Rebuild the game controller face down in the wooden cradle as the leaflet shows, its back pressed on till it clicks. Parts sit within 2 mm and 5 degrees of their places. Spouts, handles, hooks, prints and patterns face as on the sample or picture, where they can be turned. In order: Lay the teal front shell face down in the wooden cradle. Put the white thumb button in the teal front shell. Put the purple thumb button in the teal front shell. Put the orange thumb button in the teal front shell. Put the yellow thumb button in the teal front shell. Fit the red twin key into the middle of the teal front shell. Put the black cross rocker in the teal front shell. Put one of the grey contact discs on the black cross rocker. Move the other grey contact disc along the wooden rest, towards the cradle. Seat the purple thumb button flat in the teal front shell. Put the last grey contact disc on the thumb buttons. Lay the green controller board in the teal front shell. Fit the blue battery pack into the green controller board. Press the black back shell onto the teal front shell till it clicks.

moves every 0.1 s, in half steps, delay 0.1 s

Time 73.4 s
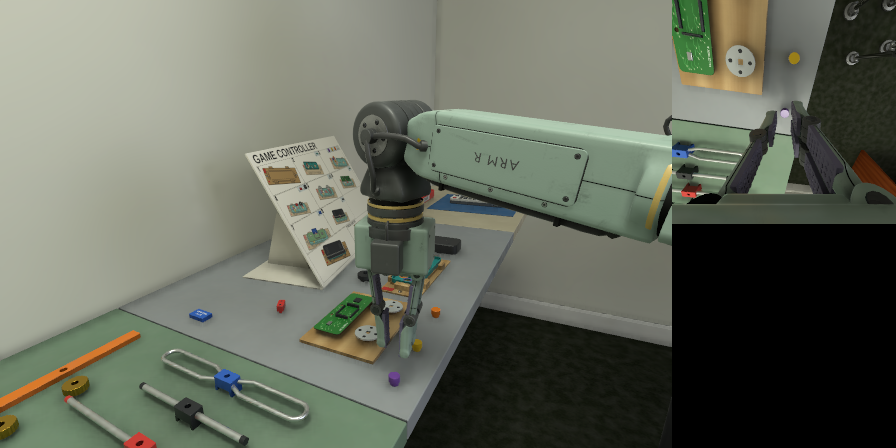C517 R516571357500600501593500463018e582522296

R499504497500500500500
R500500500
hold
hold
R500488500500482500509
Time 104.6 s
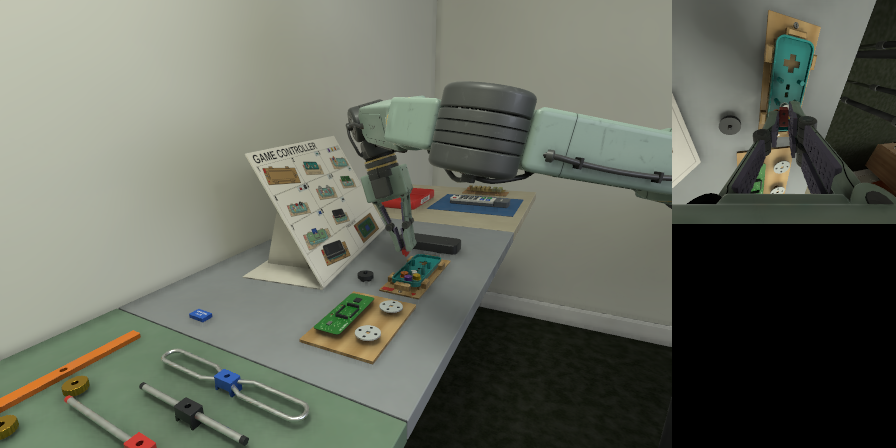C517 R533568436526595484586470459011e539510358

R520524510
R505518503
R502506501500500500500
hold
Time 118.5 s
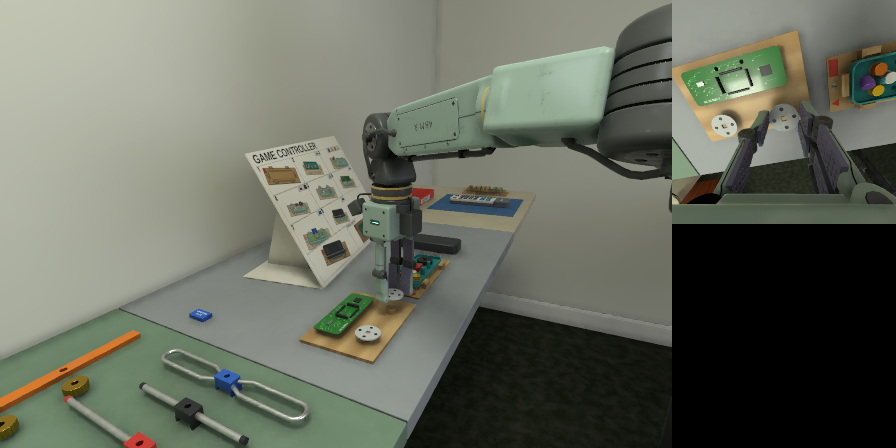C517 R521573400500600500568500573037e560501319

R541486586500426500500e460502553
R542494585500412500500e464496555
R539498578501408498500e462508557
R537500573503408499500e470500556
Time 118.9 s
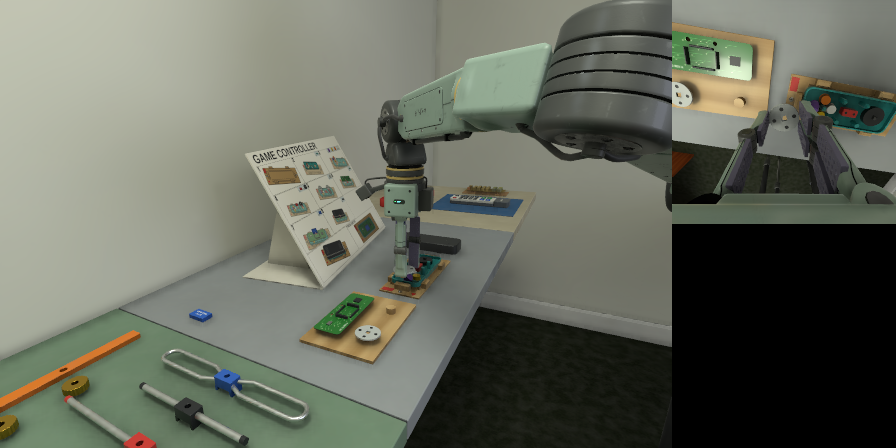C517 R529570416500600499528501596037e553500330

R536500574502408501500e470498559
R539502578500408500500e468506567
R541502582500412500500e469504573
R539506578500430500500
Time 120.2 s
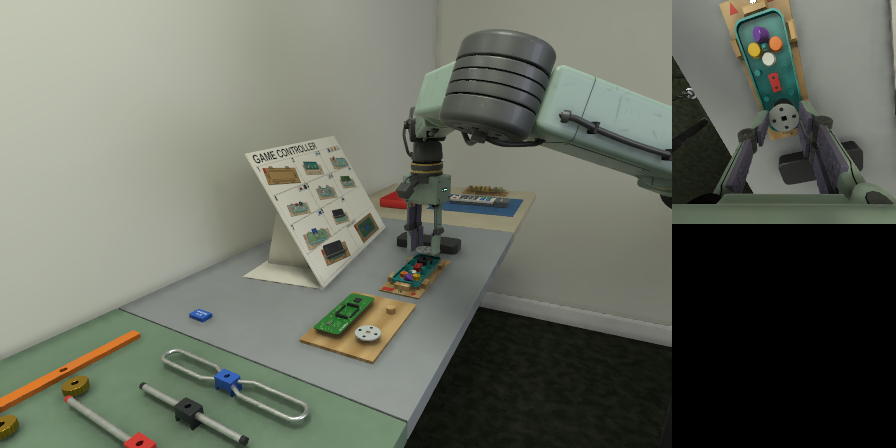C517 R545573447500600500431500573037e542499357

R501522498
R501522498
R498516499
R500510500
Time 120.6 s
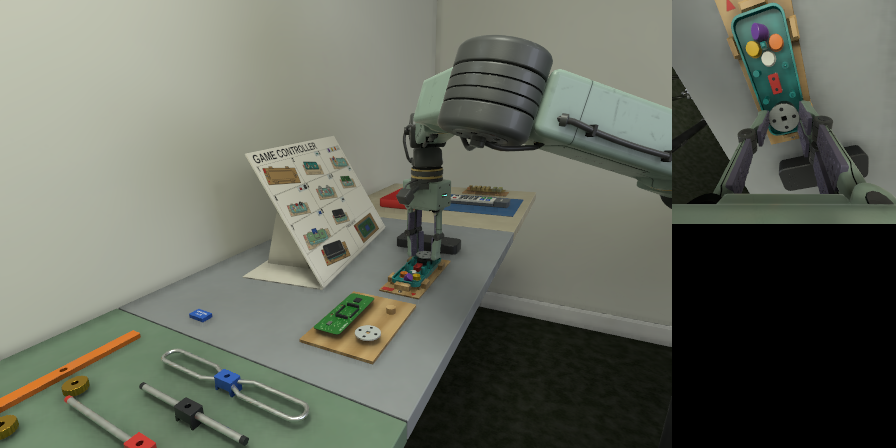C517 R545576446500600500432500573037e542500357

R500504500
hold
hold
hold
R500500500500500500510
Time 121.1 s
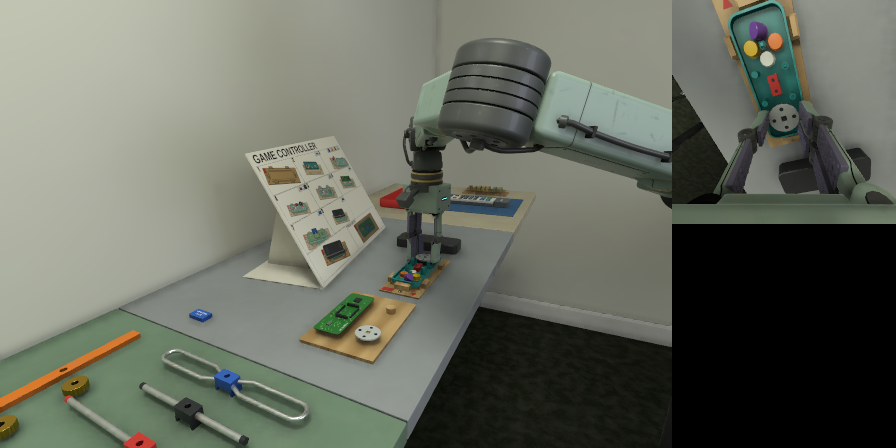C517 R545577446500600500432500573037e542501357

R500500500500500500507
hold
hold
hold
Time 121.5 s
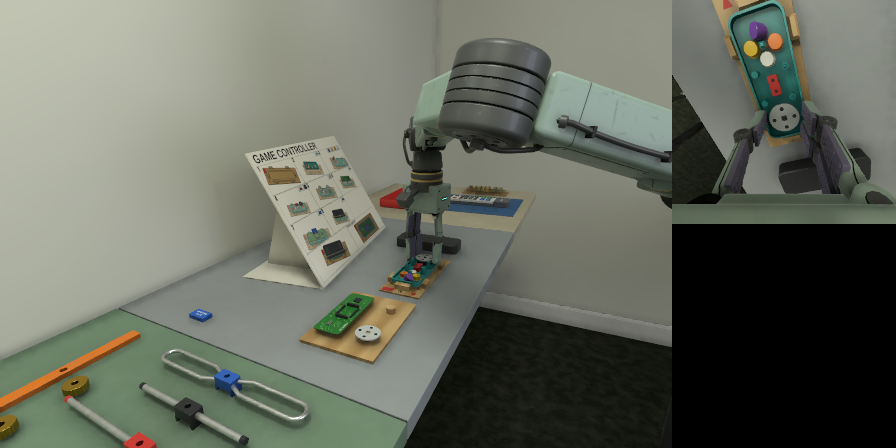C517 R545577446500600500432500573044e542501357

hold
R498482496
R492464486500502500500
R477460457500514500500
R461470426500530500500
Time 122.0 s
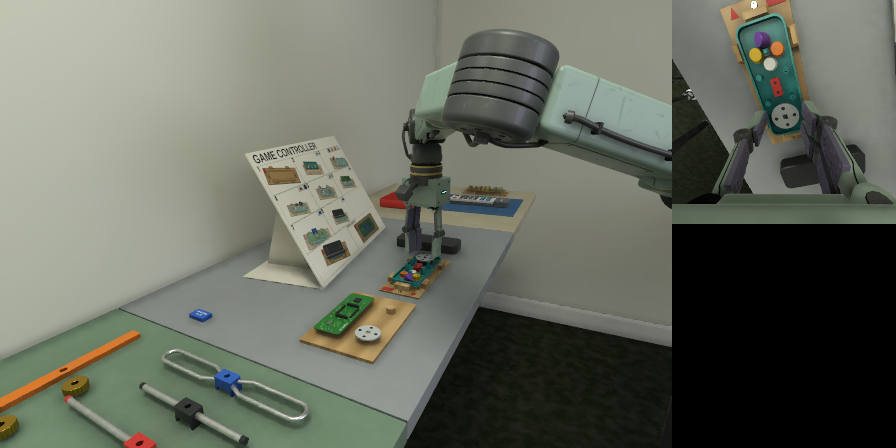C517 R543573444500600500433500574044e542499356

R447482399500552500500e527520399
R444492390500570500500
R441498386498586499500
R440498385498596499500
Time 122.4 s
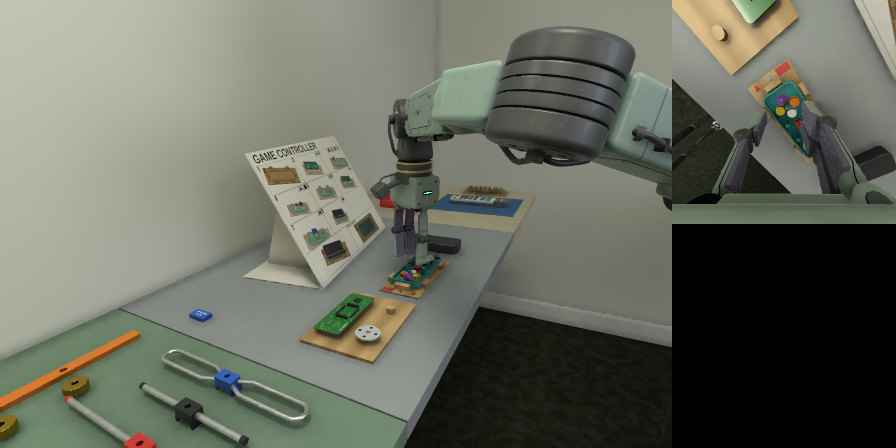C517 R533569424500600500467500594044e548502338

R442498389500598500500
R442498389499598502500
R440498385499594502500
R441500386497584501500
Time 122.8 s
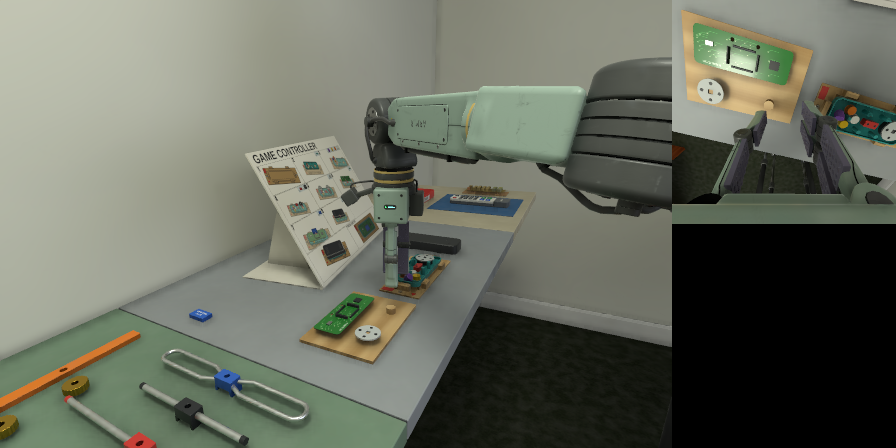C517 R521569401500600501534499594044e556509320

R446502394498566499500
R454506410498546499500
R469510441499526502500
R482516468e510516487
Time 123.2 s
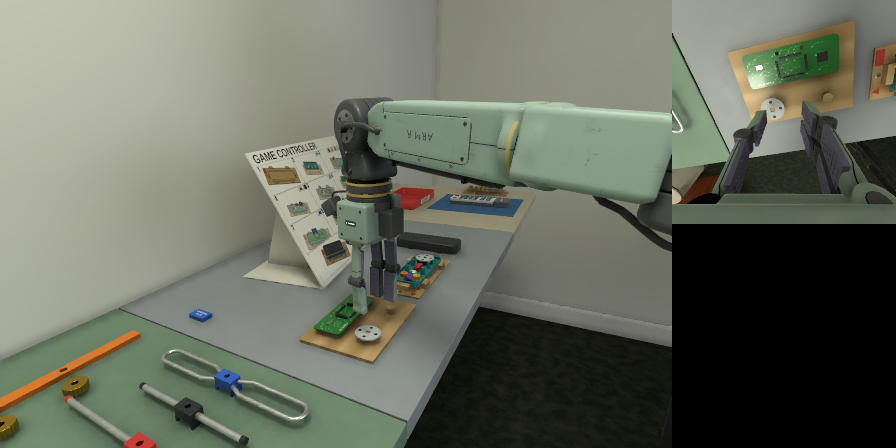C517 R510569381501600501569499573044e564514310

R495512490
hold
R500500500
hold
hold
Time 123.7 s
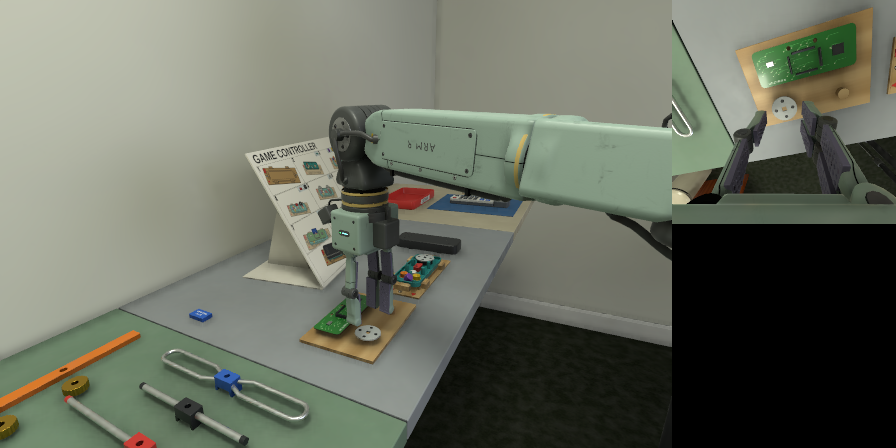C517 R509571378500600500570500571044e566516308

R499522502500500500503
R500540500
R502544501
R500530500
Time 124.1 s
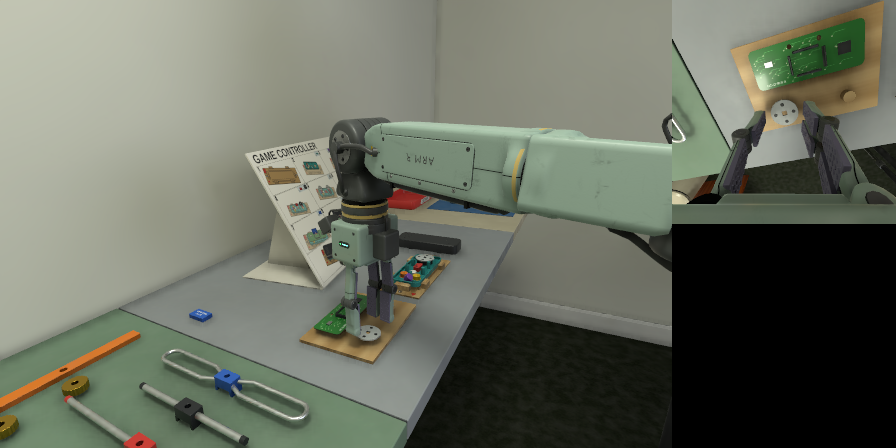C517 R509576378500600500570500571047e565518308

R502516501
hold
hold
hold
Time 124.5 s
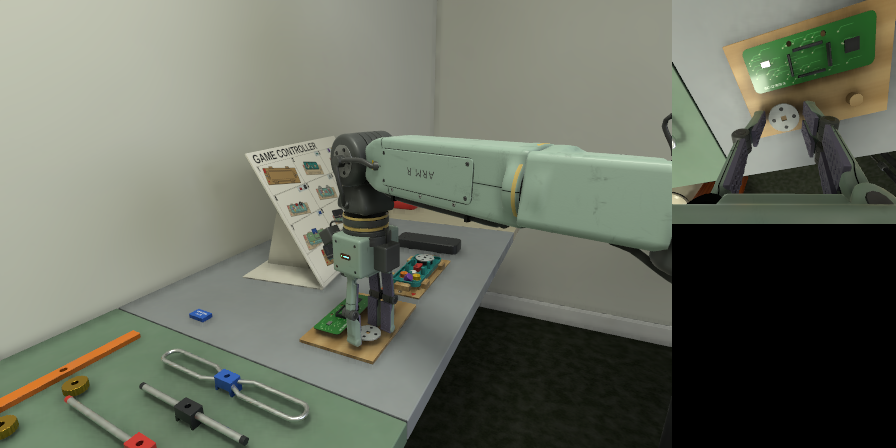C517 R509579378500600500570500571047e565520308

R498500499500500500486
hold
R500500500
hold
hold
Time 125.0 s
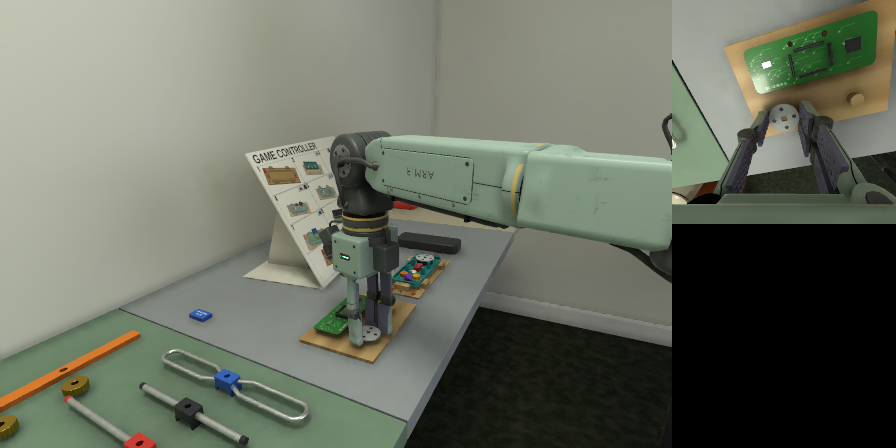C517 R509579378500600500570500571037e565520308

hold
hold
hold
hold
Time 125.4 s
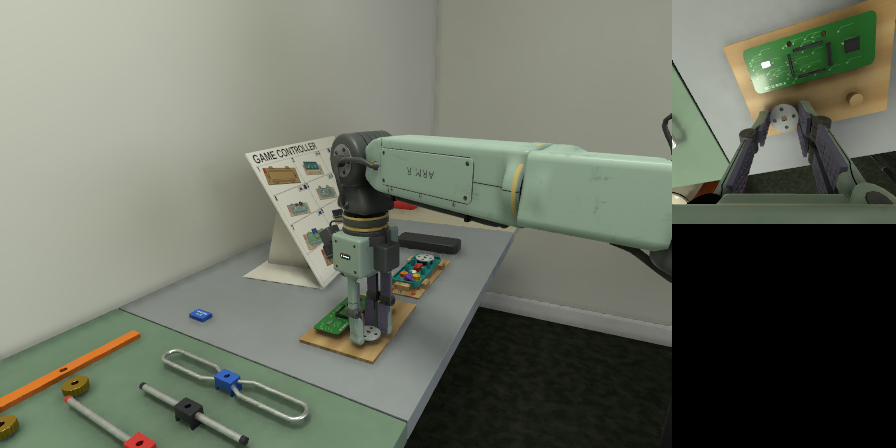C517 R509579378500600500570500571035e565520308

R501480503500500500497
R502460508
R514454530500512500505
R528462557500530500500
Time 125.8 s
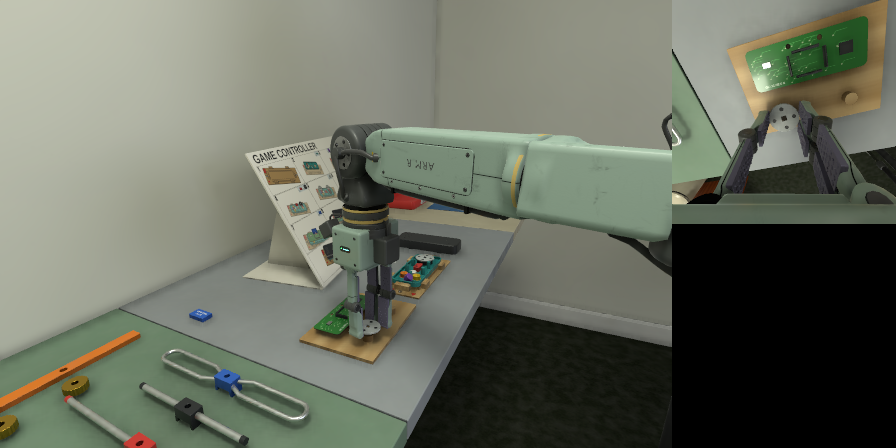C517 R509576379500600500570500571036e565518308

R539476578498556499500
R541486586498578499500
R540496584501590498500
R540500579501594498500
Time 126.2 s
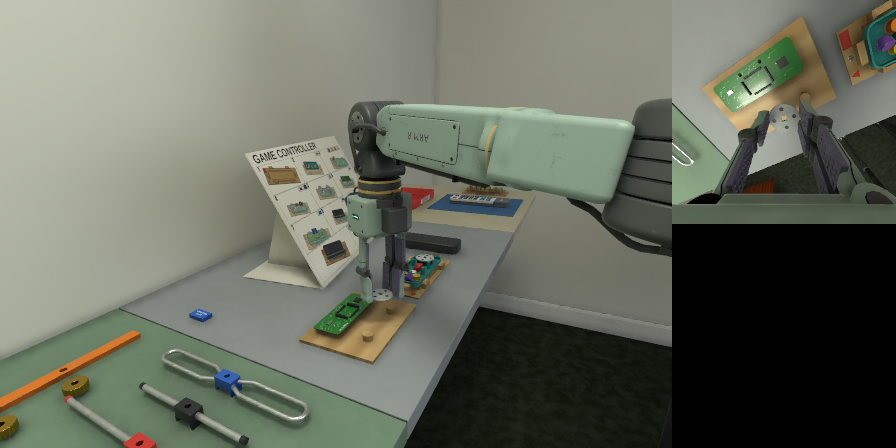C517 R516570393499600499591501542037e560515314

R537500573501592498500e464516543
R536500574501592498500e463520545
R536502579501592498500
R538502583500588500500
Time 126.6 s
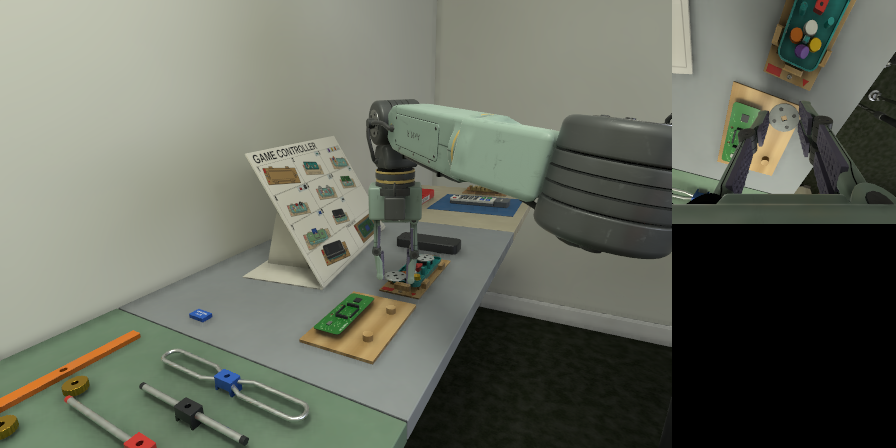C517 R524570409500600500597500477037e552518323

R541504582502572501500
R536508574502552501500
R524514548500528500500
R512518526501512498500
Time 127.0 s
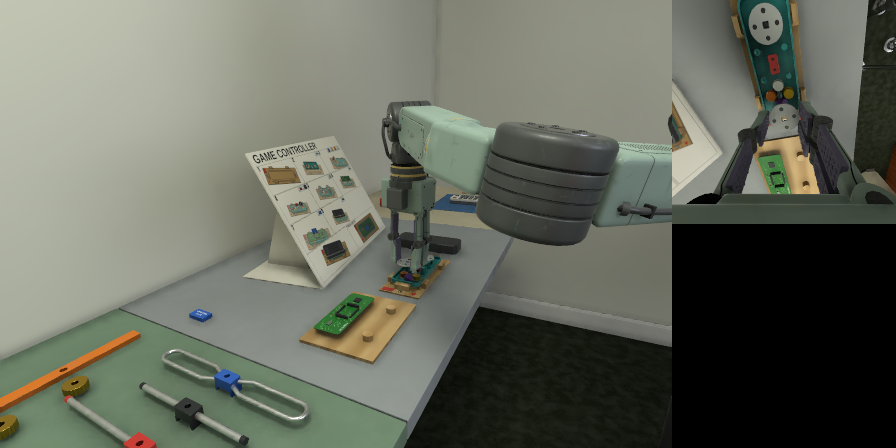C517 R532571425500600500573500431037e544519336

R504512509
hold
hold
hold
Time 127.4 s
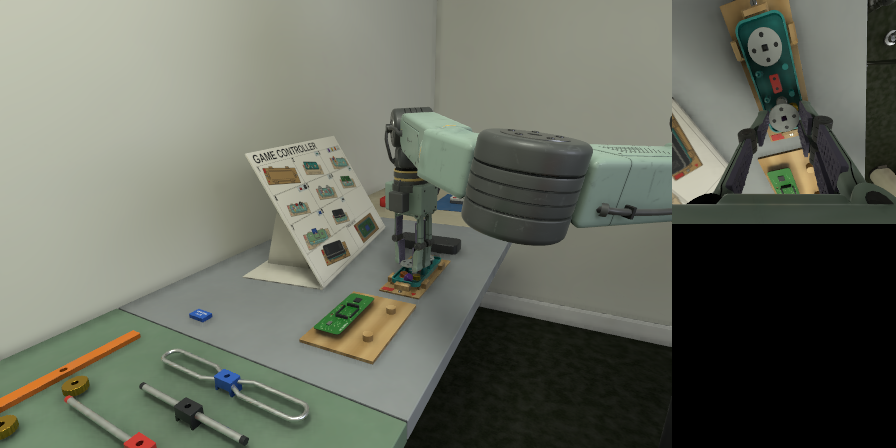C517 R534573429500600500569500427037e543521339

hold
R500512500499500502500
R500522500499502502500
R500524500
R498516499
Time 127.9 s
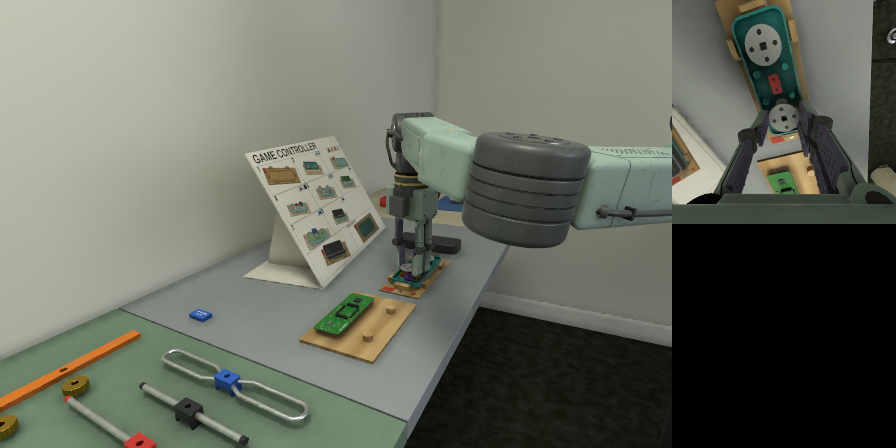C517 R534576429500600500568500427037e543521339

R498508499
hold
hold
R498504499500492500500
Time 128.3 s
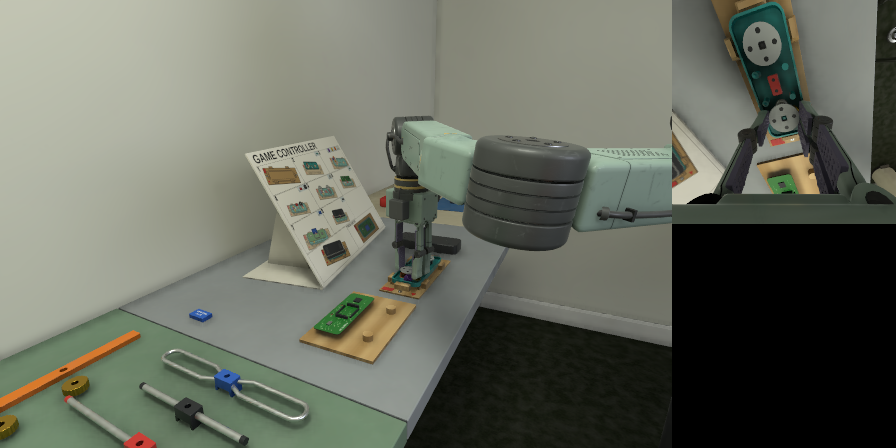C517 R533577429499600500568500427037e543522339

R498502499500486500500
R498502499500488500500
R499502497
R501502498
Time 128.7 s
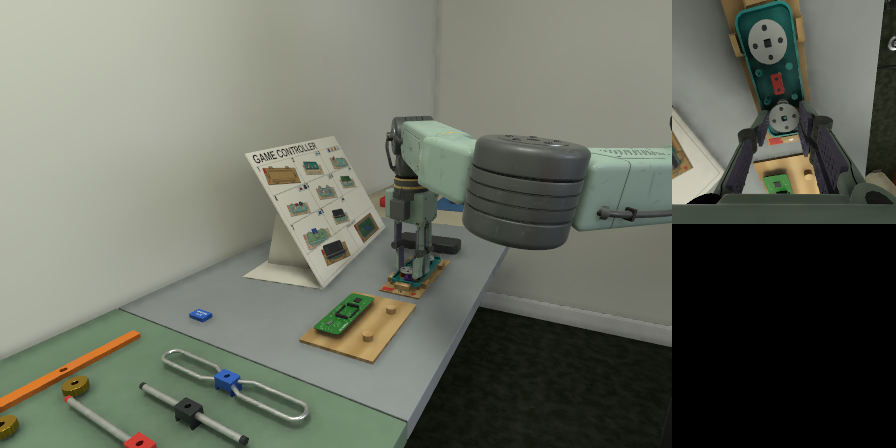C517 R533577429499600500573500432037e543522339

hold
hold
R502502501
hold
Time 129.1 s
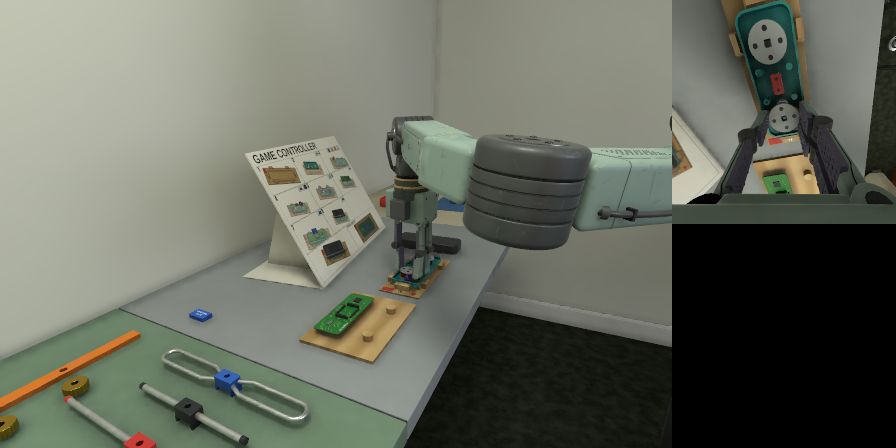C517 R533577428499600500573501432037e543522339

R500502500
hold
hold
R500502500
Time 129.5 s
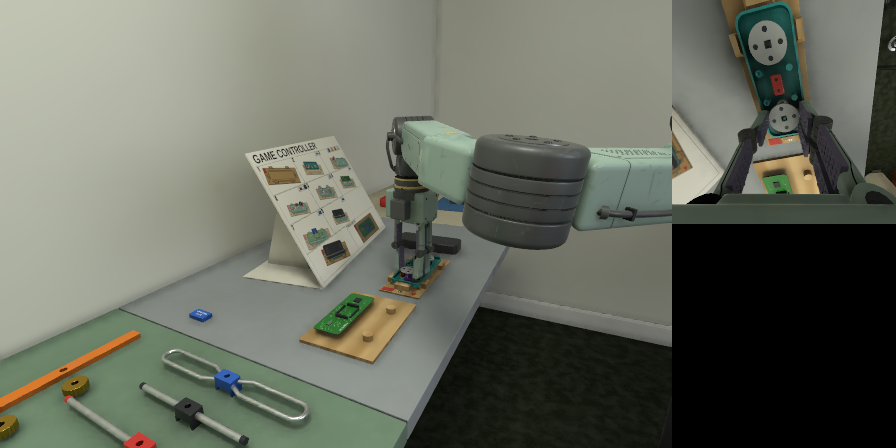C517 R533577429499600500573500432037e543522339

R500502500501508498500
R498502499499522497500
R498502499498526499500
R498502499500516500500
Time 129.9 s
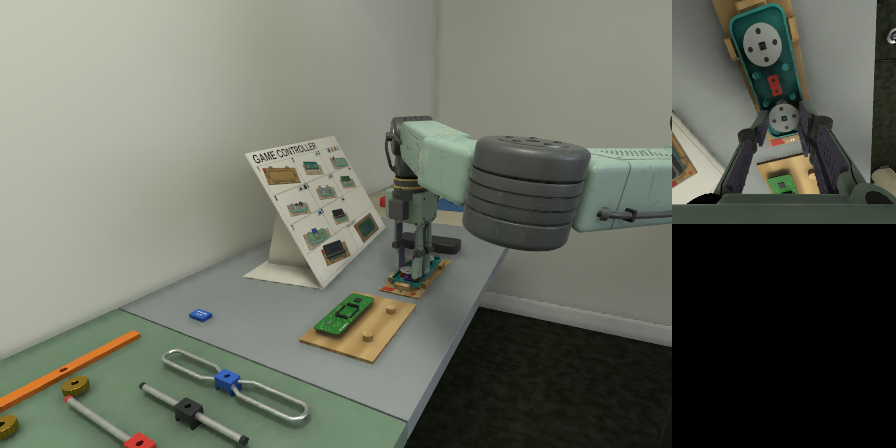C517 R533577428500600500566500425037e543522339

R501502498
hold
hold
R502502501
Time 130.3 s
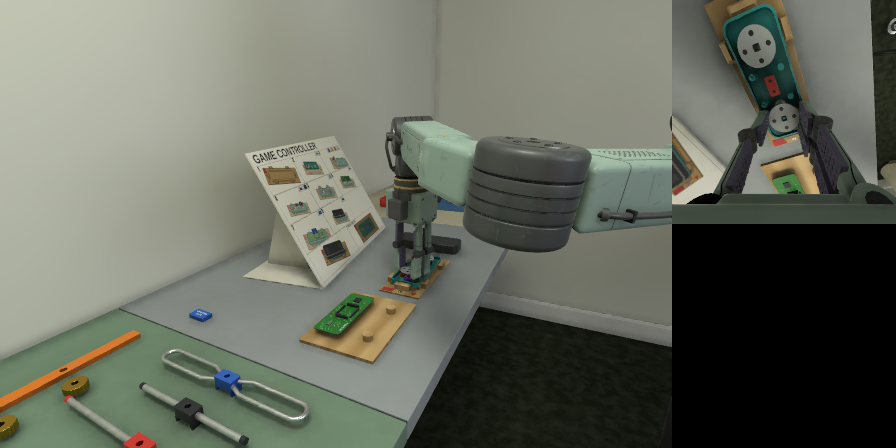C517 R533577428500600500563500422037e543522339

hold
R499502502
hold
hold
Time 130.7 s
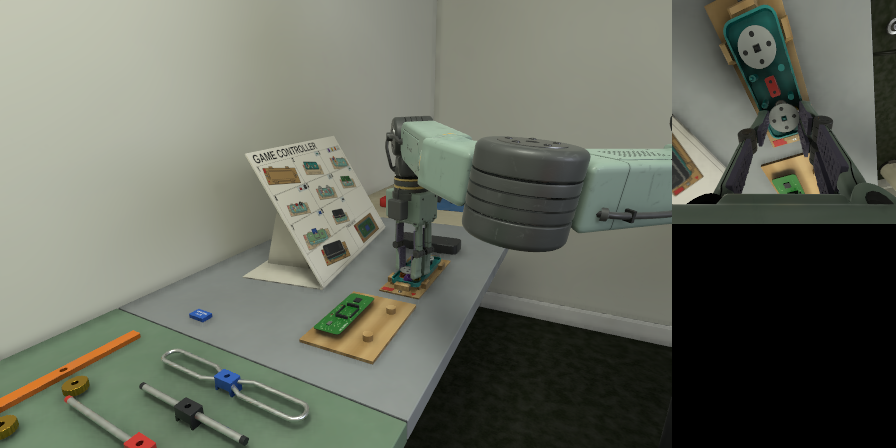C517 R533577429500600500563500422037e543522339

hold
hold
R498504499500498500500
R498504499500492500500
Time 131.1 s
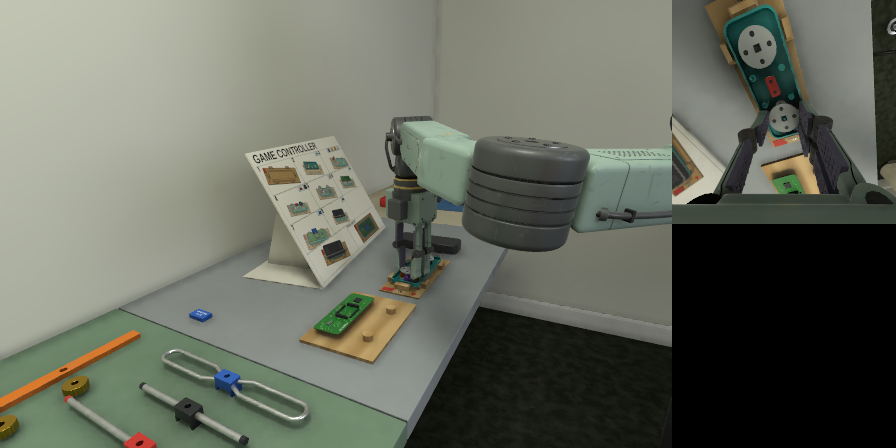C517 R533577429500600500563500422037e543522339

R501504498500486500500
hold
hold
R498504499500498500500
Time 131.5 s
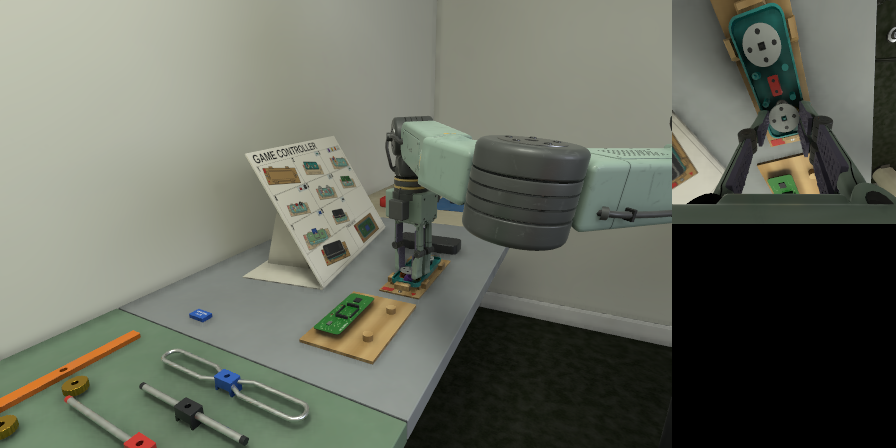C517 R533577429500600500568500427037e543522339

hold
hold
R498504499500484500500
R498502499500472500500
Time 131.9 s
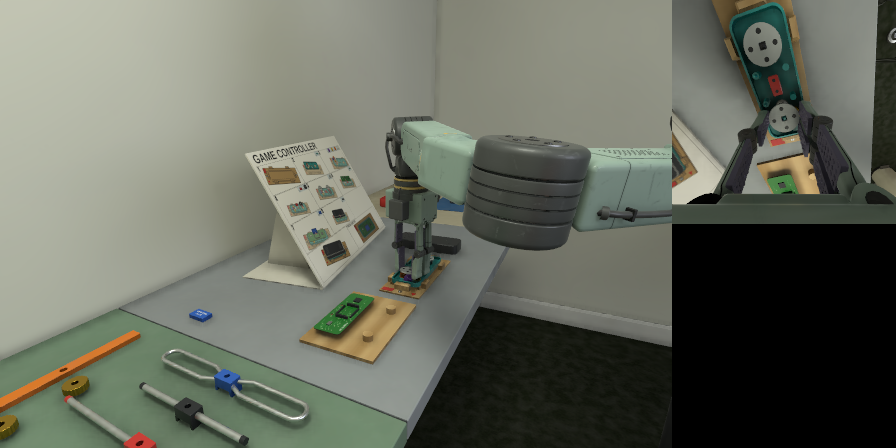C517 R533577429500600500569500427037e543522339

R499502497500476500500
hold
R502502497
R504502498
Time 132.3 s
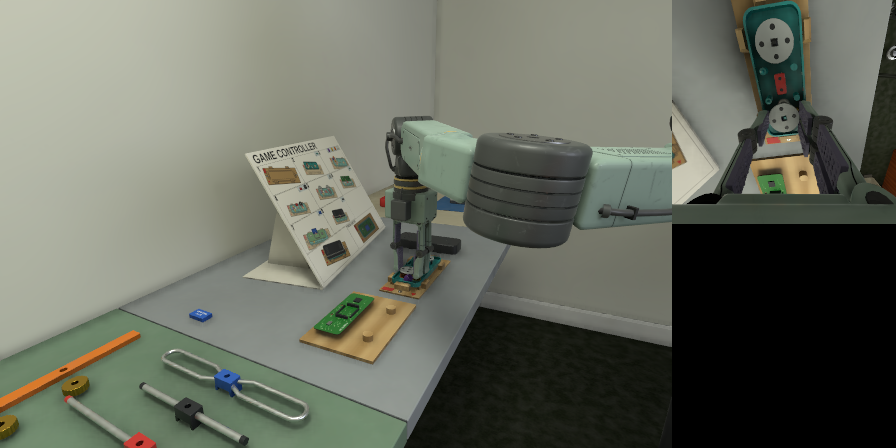C517 R533577428499600500578501437037e543521339

R503502499
R502502501
R501504503
R499502502
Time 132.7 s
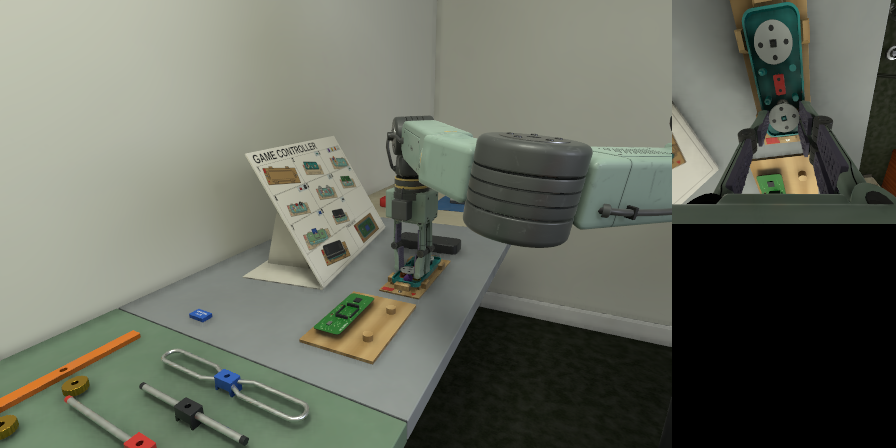C517 R534577429499600500578500437037e543521339

hold
hold
R498502499500530500500
R497502498500556500500
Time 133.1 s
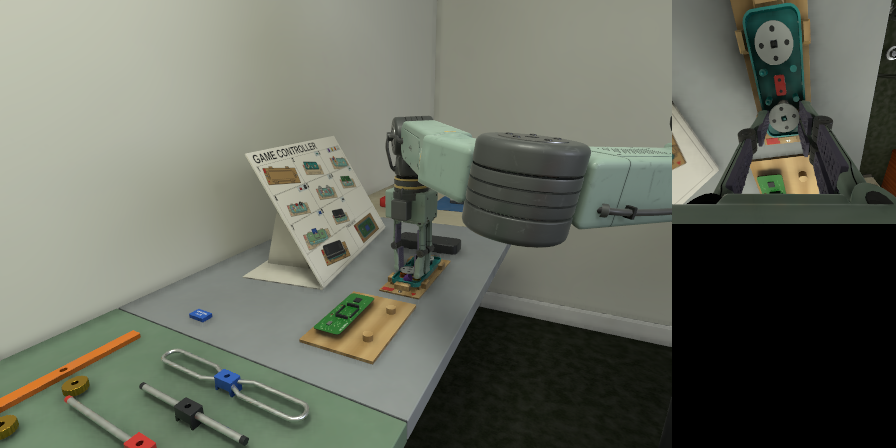C517 R534577429500600500577500436037e543521339

R497502498500548500500e499516502
R499502497
hold
R503502499
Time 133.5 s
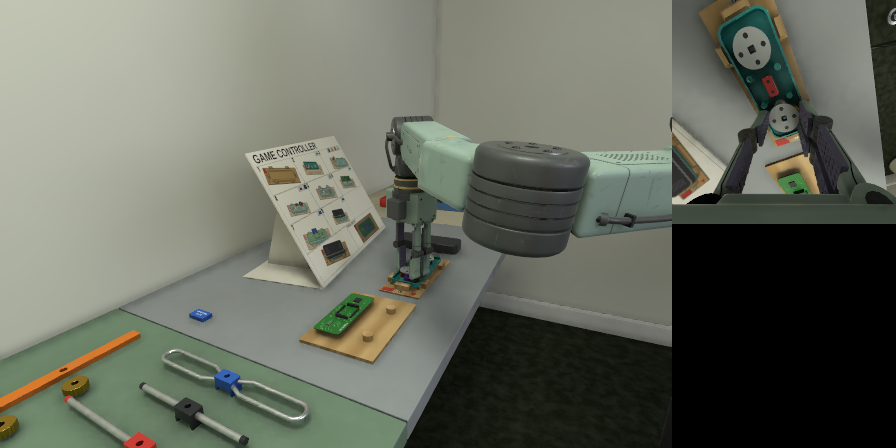C517 R533577428500600500557500418037e543523339

hold
R501502503
hold
R498502503
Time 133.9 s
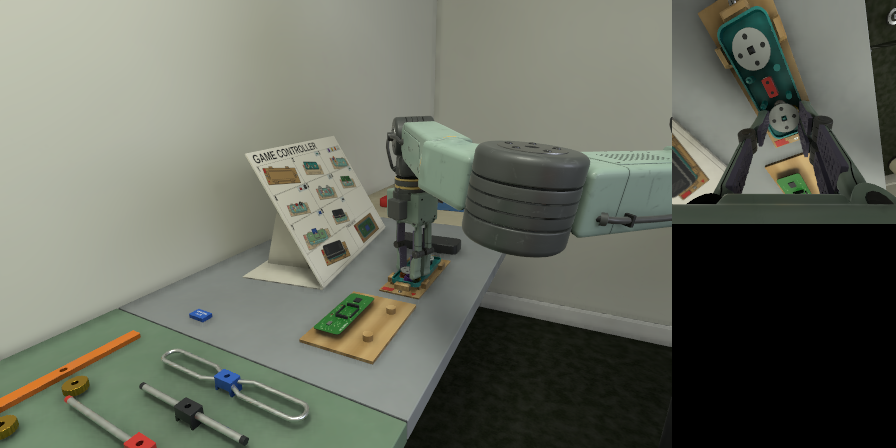C517 R534577429500600500558500418037e543523339

hold
hold
hold
R499502497
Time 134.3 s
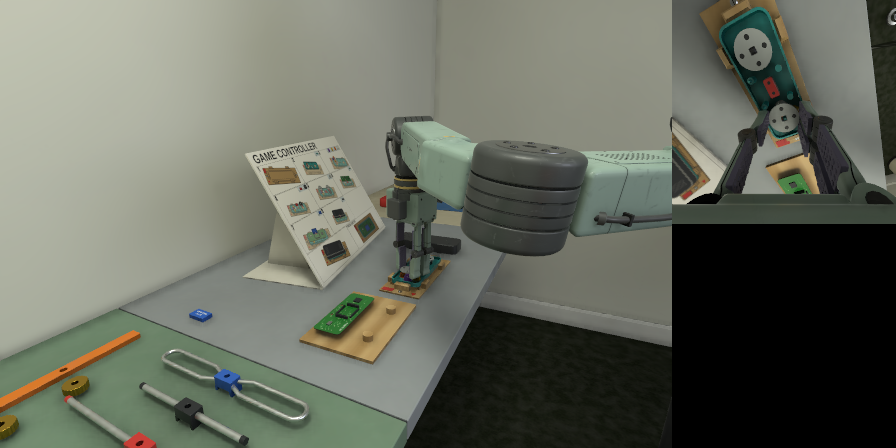C517 R533577429500600500558500418037e543523339

R499504497500498500500
R499504497500484500500
R500504500500472500500
R500504500500478500500
